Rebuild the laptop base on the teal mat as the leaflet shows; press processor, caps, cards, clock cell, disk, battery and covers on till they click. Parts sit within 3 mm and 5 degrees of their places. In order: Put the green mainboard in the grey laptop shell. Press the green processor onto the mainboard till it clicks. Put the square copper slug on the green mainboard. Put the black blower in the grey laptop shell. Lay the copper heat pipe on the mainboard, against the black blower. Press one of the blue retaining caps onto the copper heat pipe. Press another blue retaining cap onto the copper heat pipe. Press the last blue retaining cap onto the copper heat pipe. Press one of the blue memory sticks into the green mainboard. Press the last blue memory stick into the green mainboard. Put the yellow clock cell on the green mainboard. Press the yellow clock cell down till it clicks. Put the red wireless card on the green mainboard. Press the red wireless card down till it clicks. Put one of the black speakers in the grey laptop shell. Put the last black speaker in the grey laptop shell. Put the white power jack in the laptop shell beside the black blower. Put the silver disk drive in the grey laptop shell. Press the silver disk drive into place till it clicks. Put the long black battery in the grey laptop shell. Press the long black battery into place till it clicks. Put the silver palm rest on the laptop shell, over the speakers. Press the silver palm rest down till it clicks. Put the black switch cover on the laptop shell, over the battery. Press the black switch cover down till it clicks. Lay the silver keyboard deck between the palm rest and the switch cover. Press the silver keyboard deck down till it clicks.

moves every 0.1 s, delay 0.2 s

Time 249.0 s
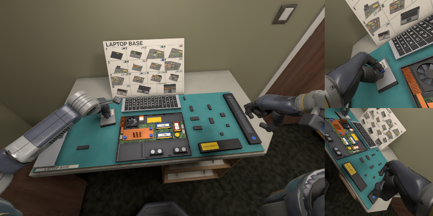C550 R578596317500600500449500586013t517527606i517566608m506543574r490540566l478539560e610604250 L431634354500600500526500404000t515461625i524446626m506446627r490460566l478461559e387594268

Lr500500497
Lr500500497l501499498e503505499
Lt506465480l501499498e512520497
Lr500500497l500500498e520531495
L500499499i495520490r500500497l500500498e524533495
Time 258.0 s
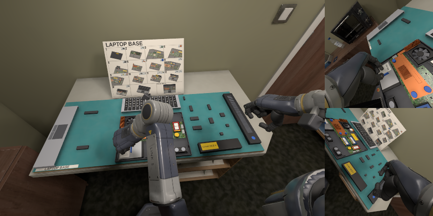C550 R577596317500600500449500586013t517527606i517566608m506543574r490540566l478539560e609604251 L467623310500600501599500511006t515463624i524442625m506443625r490459561l478460555e508599240

Li500501500r500499503
Lr500500502l500500502
hold
Lr500501501
L499501499
Lr500500501
hold
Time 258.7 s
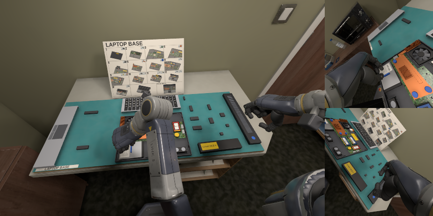C550 R577596317500600500449500586013t517527606i517566608m506543574r490540566l478539560e610604251 L467623310500600500599500511006t515464624i524443625m506442625r490460565l478461560e509598241

hold
L497503499t501498500i499501500e501498499
L494507499t501494498i499503499m500502499r500500498l500500498e502496498
L490510498t500498500i500501500m500500501r500501500l501500500e503496497
L489513498t500502501i500499501m500500501e500500498
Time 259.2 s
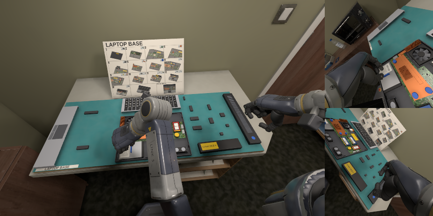C550 R577597317500600500449500586013t517527606i517566608m506543574r490540566l478539560e609604251 L465625310500600500599500511004t515462624i523444625m506443624r490459566l478461559e509598240

L491512499i500498501r500500501l500500501
L494510499i500499500
L497507499
L499505499
L500505499
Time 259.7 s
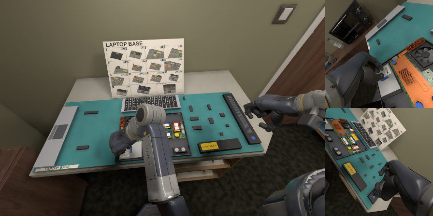C550 R577596317500600500449500586013t517527606i517566608m506543574r490540566l478539560e610604251 L462631310500600500599500511006t515464625i524443625m506443625r490460566l478461560e509599239

L500505499
L499505499
L499504499
hold
L500501499
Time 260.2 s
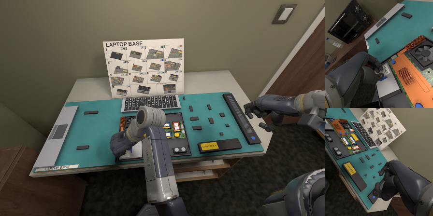C550 R577596317500600500449500586013t517527606i517566608m506543574r490540566l478539560e610604251 L462633310500600500599500511005t515463624i524443625m506443625r490460566l478461560e508600239

Lt499502500
Lt499503500
hold
L499501499
L499502499
L500503499
Lt500503501
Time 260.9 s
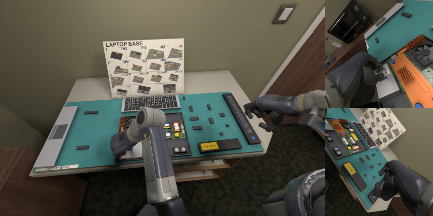C549 R577596317500600500449500586013t517527606i517566608m506543574r490540566l478539560e609604251 L462634310500600500599500511005t515463624i524443625m506443625r490460566l478461560e508601239

hold
hold
L499504499
L499505499t500504501
hold
hold
L499507499
L499508499t500505502
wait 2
Lt500506502
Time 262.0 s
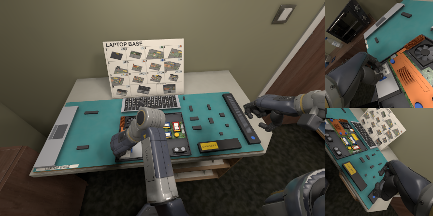C549 R577597317500600500449500586013t517527606i517566608m506543574r490540566l478539560e609604251 L462634311501600501599499511004t515462624i524443625m506443625r490460566l478461560e507601239

hold
L499507499t501507502
L499501499
L499493499t500508502
L499483500t500507501e506491504
L499476499
L499478498t500497499
L499485498t500495499
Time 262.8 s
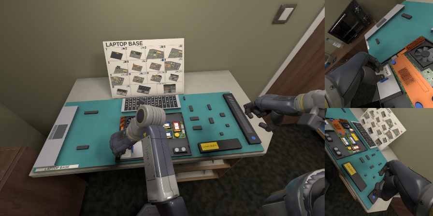C550 R577596317500600500449500586013t517527606i517566608m506543574r490540566l478539560e610604251 L462628310500600500599500511012t515469626i524443625m506443625r490460566l478461560e510597240

L499492499t500495499
hold
L499500499
hold
Lt500503500i500496500m500496500
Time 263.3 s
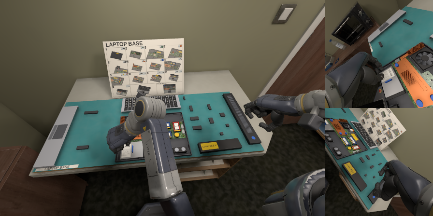C550 R577596317500600500449500586013t517527606i517566608m506543574r490540566l478539560e610604251 L462623310500600500599500511007t515465625i524443625m506443625r490460566l478461560e510596241

L501502499500500499500t500505500i500495500m500495500
L505504499i500495500m500495500
L509507499501501497500
L512509499501501496500
L510508499500501497500
L506506500
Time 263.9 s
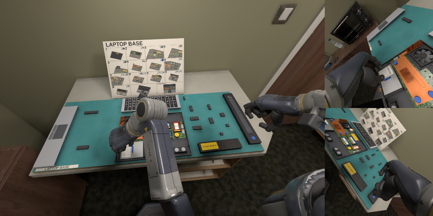C550 R577596317500600500449500586013t517527606i517566608m506543574r490540566l478539560e610604251 L465625310503600500599497510017t515469625i524437625m506437625r490460566l478461560e510596239

L503503500500500499500
hold
hold
hold
L499502499501500499500
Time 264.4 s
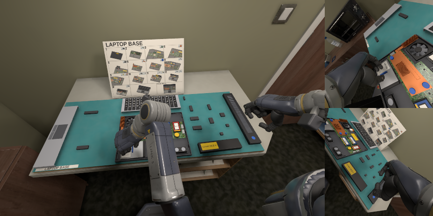C550 R577596317500600500449500586013t517527606i517566608m506543574r490540566l478539560e610604251 L468628310505600500599495509017t515469625i524437625m506437625r490460566l478461560e510596239

L498505499
L498509499
L499510499500500499500e499501498
L499509499e500500498
L499505499
L499502499
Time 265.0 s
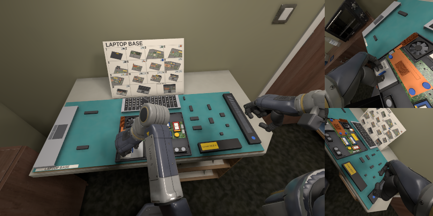C550 R577596317500600500449500586013t517527606i517566608m506543574r490540566l478539560e610604251 L468632310507600501599493509017t515469625i524437625m506437625r490460566l478461560e510597238

hold
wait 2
Lt500494500i500505500m500505500
hold
Lt500494500i500505500m500506500
Lt500494500i500505500m500506500
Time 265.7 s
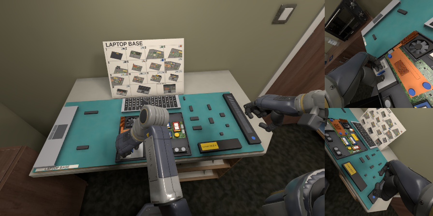C550 R577596317500600500449500586013t517527606i517566608m506543574r490540566l478539560e610604251 L468633310507600501599493509013t515467625i524439625m506439626r490460566l478461560e510598238

Lt500495500i500505500m500506500
Lt499495500i500505500m500506500
Lt500497499m500501499
Lt501483493i498506497m499507495r500500499l501500499
Lt504469485i497513493m499513491r500500497l501500497
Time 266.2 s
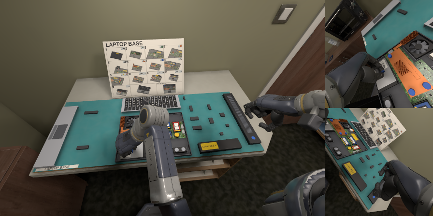C550 R577596317500600500449500586013t517527606i517566608m506543574r490540566l478539560e610604251 L468633310507600501599493509000t515461625i524446626m506446627r490460566l478461560e510598238

Lt505461478i496518491m498519489
Lt505463479r500500497
Lr500500497l500500498
L498499499i501518491l500500498
L496499498r500500497l501499498
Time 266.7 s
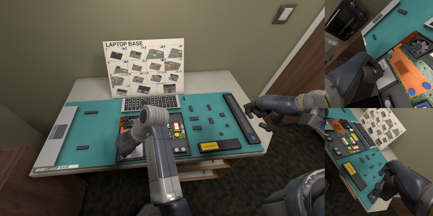C550 R577596317500600500449500586013t517527606i517566608m506543574r490540566l478539560e610604251 L468633310507600501599493509000t515459624i518447625m507447625r490460563l479461557e510598238

L494499498500500500500r500500497l501499498
L494499498
L494500498500501501500i498517492r500499497l500500498
L496501499500501502500
L499501499500500503500t504464479m497518489l500500498
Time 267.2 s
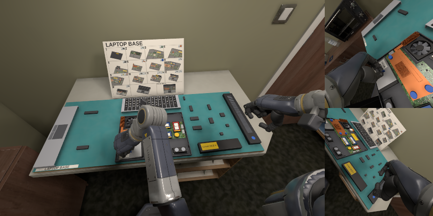C550 R577596317500600500449500586013t517527606i517566608m506543574r490540566l478539560e610604251 L466632310507600501599493509000t516459624i522447625m507447625r491460559l479460553e509598238

L500501499499500504500i501518491r499499499l500499499
L500501499499500503500
L500501499
Li496515493r500498499l500499499
hold
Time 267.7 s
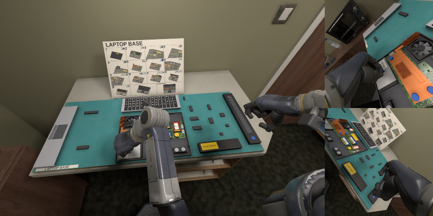C549 R577596317500600500449500586013t517527606i517566608m506543574r490540566l478539560e609604251 L466633310501600499600499508000t516459624i524447625m507447625r490459557l479459552e508600237

hold
Li499518491
L499501498
L499502499
L499504500t503464479i496515493
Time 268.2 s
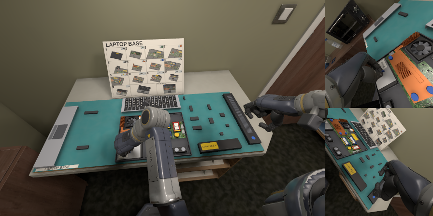C550 R577596317500600500449500586013t517527606i517566608m506543574r490540566l478539560e610604251 L466633310501600499600499508000t515458624i522447625m507447625r490457556l478458551e508600237

L499506500500501500500i495513494
L499508499
L499509499i497515492
L499509499t505464479i498517491m498517490
hold
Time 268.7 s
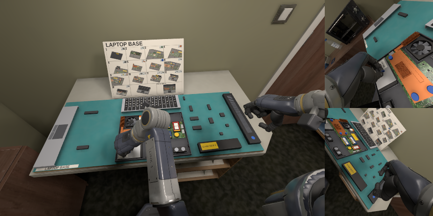C549 R577597317500600500449500586013t517527606i517566608m506543574r490540566l478539560e609604251 L465634311500600500600500507000t515458624i522447625m507447625r490457556l478458551e507600237

hold
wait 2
Rt500500502i500501503m500500501
Rt501494509i499509511m499501511
Rt500481517i501523517m498512533
Rt500469516i504533513m499542547
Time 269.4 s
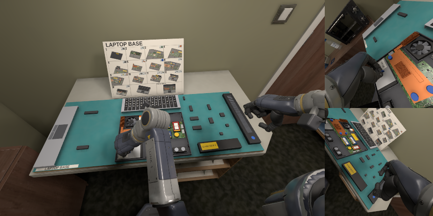C549 R577596317500600500449500586013t517527607i517567609m506543575r490540566l478539560e609604251 L465634311500600500600500507000t514458624i519447624m506447624r490457556l478458551e508600237

Rt501469508i504527505m501555539
Rt498479500i506513500m502549518
Rt498490498i504506499m502528502
Rm500512499
hold
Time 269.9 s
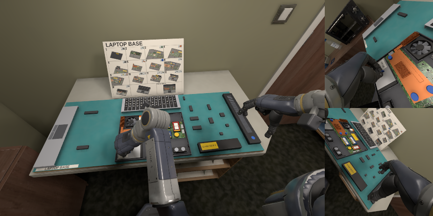C549 R577596317500600500449500586095t517491624i522603625m506599626r490540566l478539560e609604251 L465634311500600500600500507000t514458624i519447624m506447624r490457556l478458551e508600237

Rt499507501i500494501m500496500 Lt504470485i501514494m499514493
R497502499501501500500t499517501i500485501m500488500 L499504498t501488495i501505498m500506497
R494507499501503500500i500485501m500488500 L499501498t500501500i500499500m499500500
R490514499500506500500t500513500i500488500m500488500 L499500499t499502500i499498500m498498500
R487520499500509500500i500489500m500488500 Li499498500
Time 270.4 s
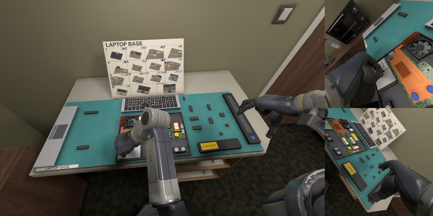C549 R577597317499600501451499587082t515499624i524595626m506598625r490540566l478539560e608606250 L465634310501600500600499507000t515459624i520447624m507447625r490457556l478458551e508600237

R484524497501510500500t500508500i500495500m500488500 L500494498m500499500
R483526496501511500500i500496500m500495500 L499486498500501500500i499500500
R482526497501512500500i500497500m500495500 L493474498500505500500i500503500e506490502
R482527498501512500500t500504500m500499500e466524485 L487465497500511500500t500502500i501501500m500499500r500501502l500501501e506489501
R482527498501511500500t500501500m500498500 L478469496500519500500i503499500m500498500r500502506l501502505e502497496
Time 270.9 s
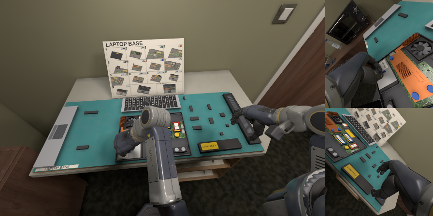C550 R570610316499600501467499594056t515512624i524583626m506583625r490540566l478539560e595619244 L465629310501600499600499506002t514461624i519444624m506445625r490457556l478458551e509598238

R483527497501511500500t500504500i500498500m500498500 L471480494500526500500t501503500i504497500r500501505l500502504e497505493
R487521497501508500500t500499500i500499500m500499500e448522489 L473488494501524500500i503497501r500501503l501502506e496506494
R492514498501504499500e451517497 L479492496501518501500i502498501r500502504
R496510501501503499500e439515507 L483493497500515501500l501501504
R497511501 L484493497500514500500l500500502
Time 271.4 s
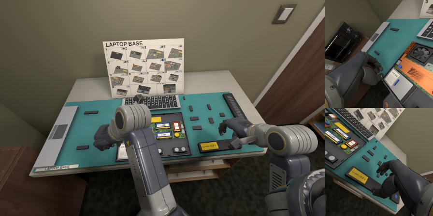C549 R562623316499600503485497599050t515515624i523580626m506580625r490540566l478539560e570631238 L454617308501600500595499469006t515464624i523443625m506443625r490459561l479461556e509599236

R496511498500502500500 L479492496500518500500r500500502
R496510497499501500500 L471490495500525500500m500499500
R497507497 L466487493500529500500r500499501
R500504499 L467486493501531500500r500499501
L468486494501531500500
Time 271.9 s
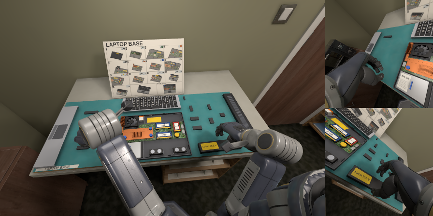C549 R561629316499600503488497599052t515513624i523580626m506580625r490540566l478539560e536632245 L442612306501600499577498436007t515464624i523442625m506442625r490461565l479461559e510597246

L468487494500529501500
R499499499 L468487494500529501500e466458589
L468487493500529500500e454439587
Re502501499 L467487494501530500500e439433577
L465486493501530500500e428436561
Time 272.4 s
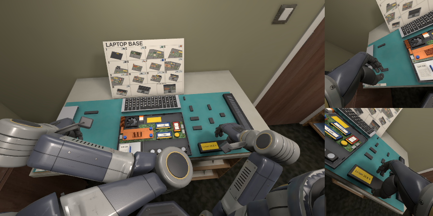C550 R560630315499600503488497599052t515513624i523580626m506580625r490540566l478539560e535632244 L424605303500600499532499405007t515464624i523442625m506442625r490460566l479461559e495578290

L466486493500530500500e428442540
L468487493500528501500e438451523
L473488494500524501500e451458510
L482491496500517500500e468469503
L490495497500510500500e482483500
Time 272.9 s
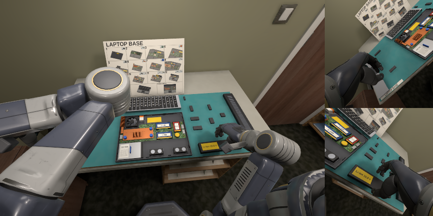C550 R561630315499600503488497599052t515513624i523580626m506580625r490540566l478539560e536632244 L407598301500600500479500402007t515464624i523442625m506442625r490460566l479461559e461548310

Le494495500
hold
hold
hold
hold
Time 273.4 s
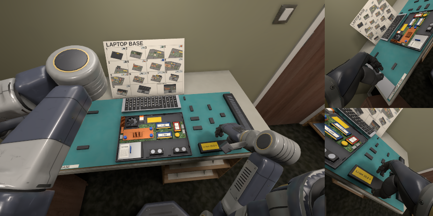C550 R561630315499600503488497599052t515513624i523580626m506580625r490540566l478539560e536632244 L403596300500600500466500406007t515464624i523442625m506442625r490460566l479461559e456544310

hold
R499500499
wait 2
R501502499
R502506499e490498498
R501509499e485496497
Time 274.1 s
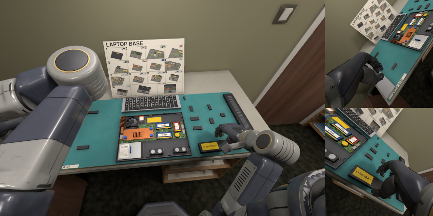C550 R560630315499600503488497599052t515513624i523580626m506580625r490540566l478539560e534632244 L403596300500600500466500406007t515464624i523442625m506442625r490460566l479461559e456544310

R500511499e482495497
R500509498e487496496
R500506498500501499500e494498496
R501503499e499500498
R501501499500500500500e501500500
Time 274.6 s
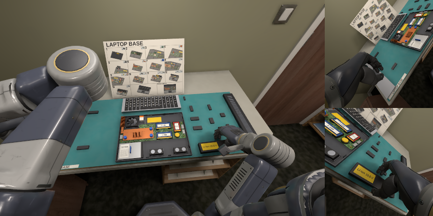C550 R561635315500600503488497599052t515513624i523580626m506580625r490540566l478539560e527630242 L403596300500600500466500406007t515464624i523442625m506442625r490460566l479461559e456544310

Re501500500
hold
Rt500504500i500496500m500496500
Rt500512500i500488500m500488500
Ri500488500m500488500
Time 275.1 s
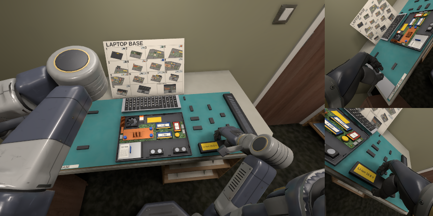C550 R561635315500600503488497599050t515514624i523579626m506580625r490540566l478539560e527630242 L403596300500600500466500406007t515464624i523442625m506442625r490460566l479461559e456544310

Rt500503500i500498500m500498500
Rt502517496i499493498m500494497r500500498l501501498
Rt503532490i498486496m500487494r500500497
Rt504538486i498481494m499482493l501501497
R500499500t504536487r500500497
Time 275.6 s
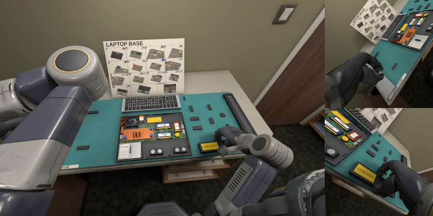C550 R561635315500600502488498599038t515520624i524574626m506574625r490540564l479540558e527630242 L403596300500600500466500406007t515464624i523442625m506442625r490460566l479461559e456544310

Rt504538486i498478494m499480493r500500497l500500498
Rl500500498
Rr500500497l500500498
hold
Rr500501497l500501498
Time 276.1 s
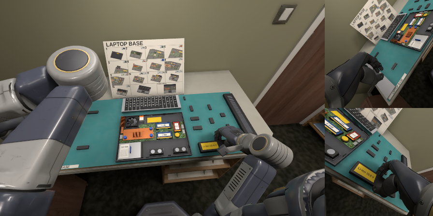C550 R561635315500600502488498599037t515521624i523573625m506574625r490540560l479540554e528630242 L403596300500600500466500406007t515464624i523442625m506442625r490460566l479461559e456544310

R500497499
R500492499
R500483499r500501498l500501498e539509498
R500473499
R493468503e593504503
R481472510e595493517
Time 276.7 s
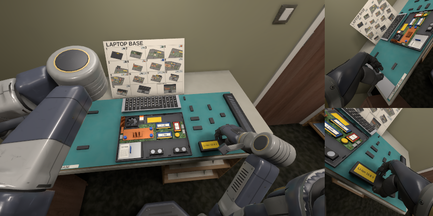C550 R561630316500600503488497599037t515521624i523573625m506573625r490542557l478541552e545633242 L403596300500600500466500406007t515464624i523442625m506442625r490460566l479461559e456544310

R467480519i498479494r500501499e575486533
R459490524500501500500e547486542
R456496526e524486545
R456498526501501501500e512486546
R457498525501501501500e504485547
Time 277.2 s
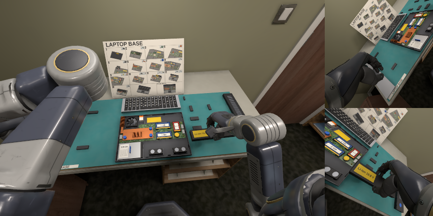C550 R545620324501600502488498599037t515521624i524573625m506573625r490543556l478542551e578627259 L403596300500600500466500406007t515464624i523442625m506442625r490460566l479461559e456544310

R457499525e496485547
R457499526501501501500e489484545
R457499526e485484542
R457499525e480483538
R457499525500501500500e477483535
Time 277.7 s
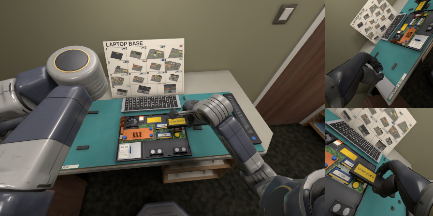C550 R522620339500600503490498599037t515521624i524573625m506573625r490543556l478542551e576618285 L403596300500600500466500406007t515464624i523442625m506442625r490460566l479461559e456544309

R463503523e478486526
R471510518e483493514
R483514511501501501500e490500503
R494513504e497504497
R501509500
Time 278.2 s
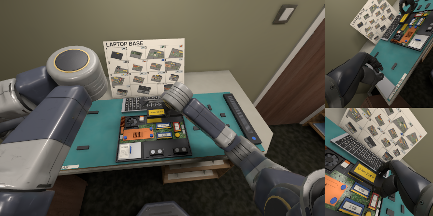C550 R502623351501600502491498600037t515521624i524573625m506573625r490543556l478542551e566613296 L403596300500600500466500406007t515464624i523442625m506442625r490460566l479461559e456544309

hold
hold
hold
R500499499t503539485
R500500499
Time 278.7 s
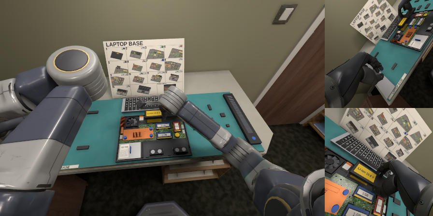C550 R501626352500600503491497600037t515521624i524573625m506573625r490543556l478542551e566614295 L403596300500600500466500406007t515464624i523442625m506442625r490460566l479461559e456544309

R501502499
R501504499499500500500
R500506499
R500507499499499500500
R501508499
R501507498
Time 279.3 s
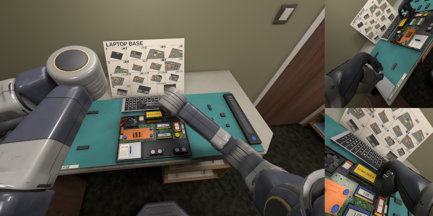C550 R501629352500600502491498600037t514521624i524573625m506573625r490543556l478542551e566615293 L403596300500600500466500406007t515464624i523442625m506442625r490460566l479461559e456544309

R500507498499500500500
R500505499
R500503499
R501502499
hold
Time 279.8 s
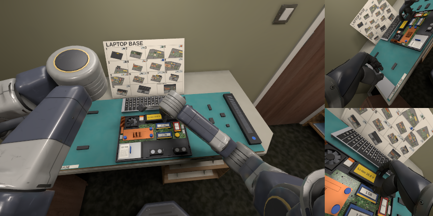C550 R501633352500600500490500600037t514521624i523573625m506573625r490543556l478542551e566616292 L403596300500600500466500406007t515464624i523442625m506442625r490460566l479461559e456544310

Rm500482494
hold
hold
Rt502521495i499490498m499491498
R500500499t501500500i499500500m499500500
